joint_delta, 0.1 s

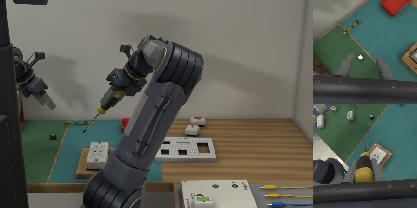R joints 12 14 36 95 10 65 140, 418 -35 216, 3 63 -77, 86 -41 -30, 29. L joints 64 24 79 102 139 -49 -3, 511 239 145, 49 -25 -84, -45 -89 0, 50. Torso joints 394. Base. Camera -839 -609 726, 89 30 -35, 32 -95 0

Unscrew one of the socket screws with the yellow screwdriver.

R418500495480380556577471 L500499499501498502500500 B500500500
